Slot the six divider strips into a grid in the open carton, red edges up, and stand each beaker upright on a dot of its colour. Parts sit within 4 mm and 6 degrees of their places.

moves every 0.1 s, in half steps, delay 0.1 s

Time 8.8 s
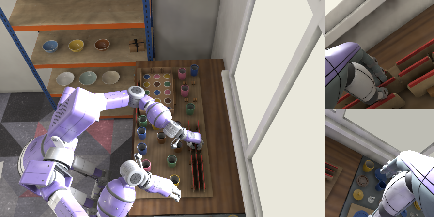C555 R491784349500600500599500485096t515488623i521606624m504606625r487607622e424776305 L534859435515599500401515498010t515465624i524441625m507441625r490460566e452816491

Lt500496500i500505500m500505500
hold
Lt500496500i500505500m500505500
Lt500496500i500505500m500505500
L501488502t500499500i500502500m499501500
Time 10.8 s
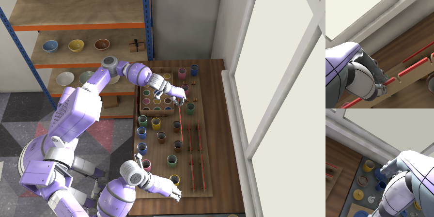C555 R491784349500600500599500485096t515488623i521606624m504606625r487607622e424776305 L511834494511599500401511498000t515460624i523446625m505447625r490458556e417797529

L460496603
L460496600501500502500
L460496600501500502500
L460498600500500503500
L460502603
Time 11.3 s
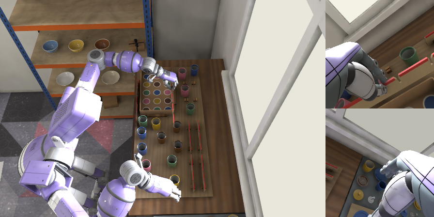C555 R491784349500600500599500485096t515488623i521606624m504606625r487607622e424776305 L500833522510600500401510498000t515460624i523446625m505447625r490458556e399789534

L460504603501500502500
L460508597501500502500e473492502
L460512600500500503500e480500501
L467518586500500503500e490504500
L477528560
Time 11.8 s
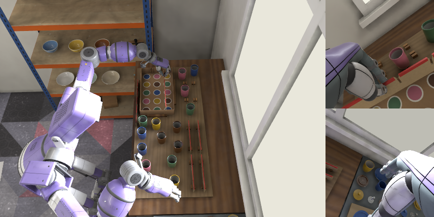C555 R491784349500600500599500485096t515488623i521606624m504606625r487607622e424777305 L490836550508600500400508498000t515460624i523446625m505447625r490458556e390785535

L485526533501500502500
L495514512
hold
hold
hold
L499508498497504497500
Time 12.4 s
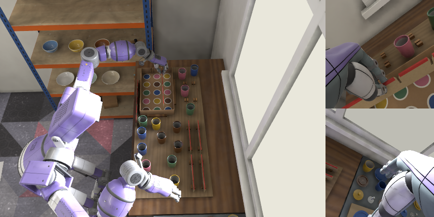C555 R491784349500600500599500485096t515488623i521606624m504606625r487607622e424777305 L487840556507600500400507498000t515460624i523446625m505447625r490458556e390786535

L497514497495506497500
L499510498496504498500
hold
hold
hold
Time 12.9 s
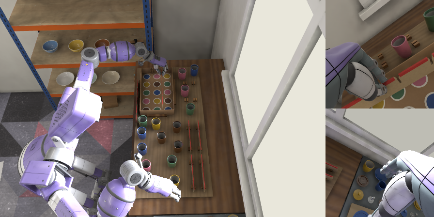C555 R491784349500600500599500485096t515488623i521606624m504606625r487607622e424777305 L487842556509600497400509501000t515460624i523446625m505447625r490458556e390786535

L499510498499500498500
L499522498
L500524497t500484494i498509497r500499500
L501522494
L500522497499500498500
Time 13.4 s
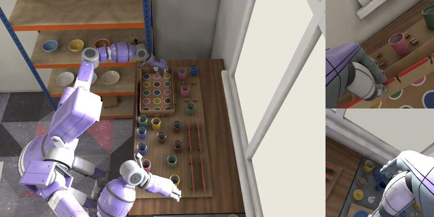C555 R491784349500600500599500485096t515488623i521606624m504606625r487607622e424777305 L487846555510599497400510501000t514460624i523447625m505447625r490457556e390787535

L500526503496500498500
L499532506494500499500
L500538503496500501500
L500534503497500500500
L498526501
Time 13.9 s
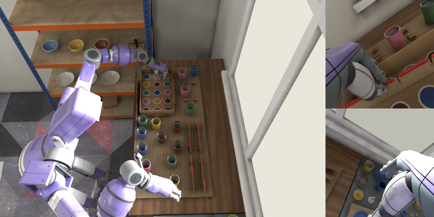C555 R491784349500600500599500485096t515488623i521606624m504606625r487607622e424777305 L487854555510599493401510500000t514460624i523447625m505447625r490457556e392789535

L500518500
L500512500
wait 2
L500500500t500488495i499507497m500505498
Lt500496498i500502499m500502499
Lt500501500i500499500m500499500
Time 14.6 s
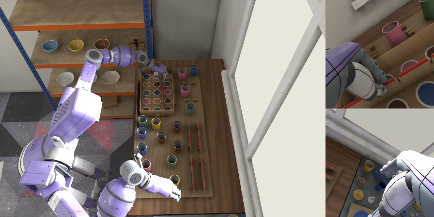C555 R491784349500600500599500485096t515488623i521606624m504606625r487607622e424777305 L487858555510599493401510500000t514460624i523446625m505447625r490457556e393790535

Lt500501500i500499500
Lt500501500i499498500m500498500
L500496500t500502500i500498500m500497500
L500482500t500502500i500498500
L494470499500500497500i500497500m500499500r500500501
L472468494501498486500i500498500m500499500r500502505
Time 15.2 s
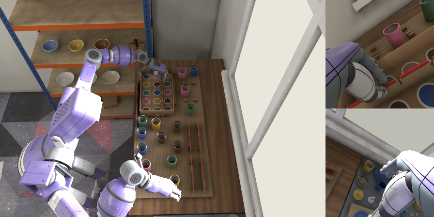C555 R491784349500600500599500485096t515488623i521606624m504606625r487607622e424777305 L487855555510599493401511500006t514463624i523443626m505443625r490457556e393789535

L445470493503498475500i501499500m501499500r500501505
L417476490504498471500t501501500r500501505
L397480488504496471500r500501505
L393488486503498472500r500501505
L391496486503498472500r500501503
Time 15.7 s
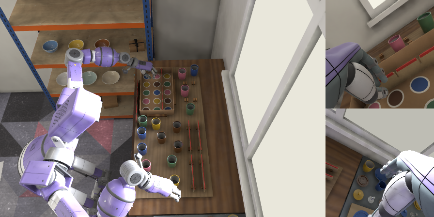C555 R491784349500600500599500485096t515488623i521606624m504606625r487607622e424777305 L468848553534594497406534498008t515465624i524442625m506442625r490459563e368785533

L399506487504498471500
L413518488505498468500r500500501
L443530490502500477500
L472534494500500490500
L487522500
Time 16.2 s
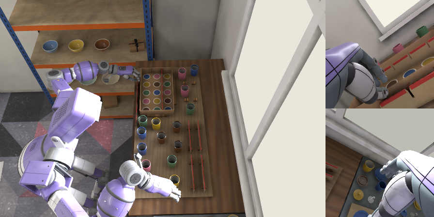C555 R491784349500600500599500485096t515488623i521606624m504606625r487607622e424777305 L447852550556583501417556498008t515465624i524442625m506442625r490460566e338810517

L496508501500500500500
hold
hold
L501512502
L500522500
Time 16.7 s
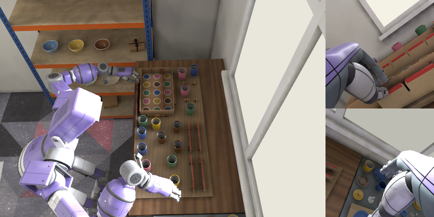C555 R491784349500600500599500485096t515488623i521606624m504606625r487607622e424777305 L446854550557582501418557498008t515465624i524442625m506442625r490459566e337813515

L498520501
L498514501
L497508500
L494504499
L493502501
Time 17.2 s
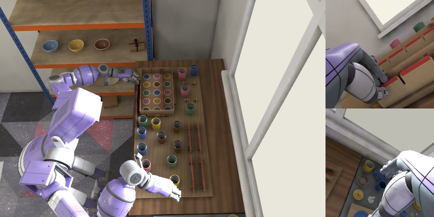C555 R491784349500600500599500485096t515488623i521606624m504606625r487607622e424777305 L445858550557582501418557498008t515465624i524442626m506442625r490459566e338817514

L494504499500500503500
L497504500499500508500
L500504500500500516500
L503502500499500521500
L503504500499500521500
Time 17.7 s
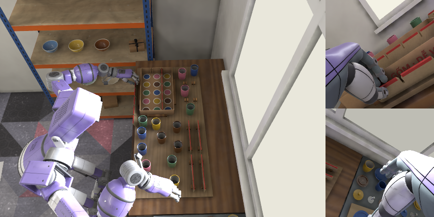C555 R491784349500600500599500485096t515488623i521606624m504606625r487607622e424777305 L444859550549587501413549498008t515465624i524442626m506442625r490459566e338812516

L503502500
hold
hold
hold
Lt500496500i500505500m500504500
hold
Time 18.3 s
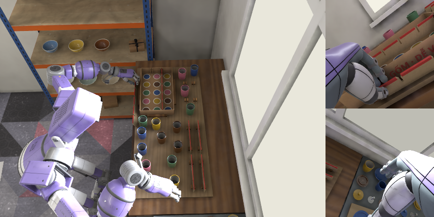C555 R491784349500600500599500485096t515488623i521606624m504606625r487607622e424777305 L444860550543590501410543498008t515465624i524442626m506442625r490459566e340804519

Li500506499m500504500
Lt500496500i500505499m500505500
L497498500t500496499i499503499m500502499
L492496499t501487495i498506498m499504497r500500497
L487488500t503478491i497509496m499508495
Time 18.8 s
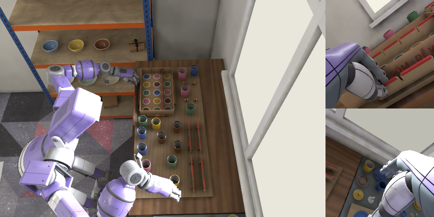C555 R491784349500600500599500485096t515488623i521606624m504606625r487607622e424777305 L444860550543590501410543498000t515462625i524447626m506447626r490459566e340804519

L486480499t503478490i497511495m499509495r500500497
L489468499t503478491i497512495m499510495r500500497
L496454501i498512495r500500497
L503434503t503479491r500500497
L508412506r500500497
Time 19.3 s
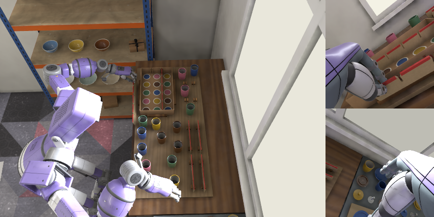C555 R491784349500600500599500485096t515488623i521606624m504606625r487607622e424777305 L441852550543590501410543498000t515459624i523447625m505447624r490459561e337799518

L520416515499502506500e521428516
L537440526499502514500r500499497
L558472543498500523500
L578490558500500528500
L589500564501500530500r500499499
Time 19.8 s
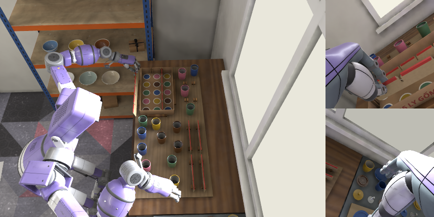C555 R491784349500600500599500485096t515488623i521606624m504606625r487607622e424776305 L449835557533594500406533498000t515460624i524447625m505447625r490459557e347780524

L590504566500498528500
L575510557501498523500
L551520541500500518500
L526518523502500512500
L509508508
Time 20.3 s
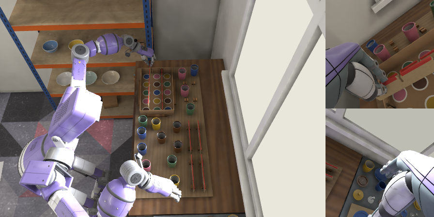C555 R491784349500600500599500485096t515488623i521606624m504606625r487607622e424776305 L469837572509600499400509499000t515460624i524447625m505447625r490458556e380779534

L501500502501498502500
hold
hold
L497512503503498497500
L495522504502496496500
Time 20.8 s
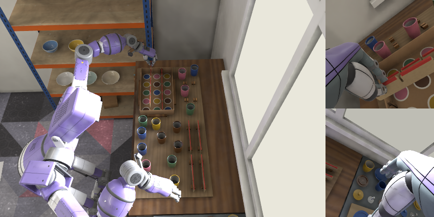C555 R491784349500600500599500485096t515488623i521606624m504606625r487607622e424776305 L470838573506600500400506498000t515460624i524447625m505447625r490458556e383780534

L497516503500496497500
L498506501
hold
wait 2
L500502497500502500500
L500512497
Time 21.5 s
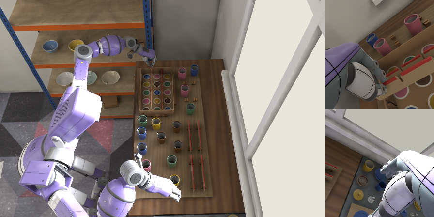C555 R491784349500600500599500485096t515488623i521606624m504606625r487607622e424776305 L469841573508600501400508496000t515460624i524447625m505447625r490458556e381780534

L502520499t502479490i496513494r500499500
L500524497
L499522496
L499524498497500500500
L501528502494500499500
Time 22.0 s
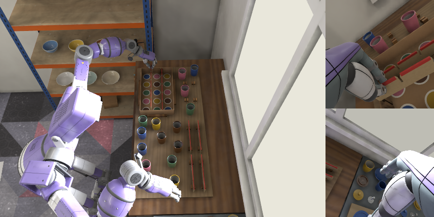C555 R491784349500600500599500485096t515488623i521606624m504606625r487607622e424776305 L469846572508600501400508496000t514460623i522447625m505447624r490457556e382781534

L501538504494500499500
L501542504494500499500
L500534503
L498526501
L498518501
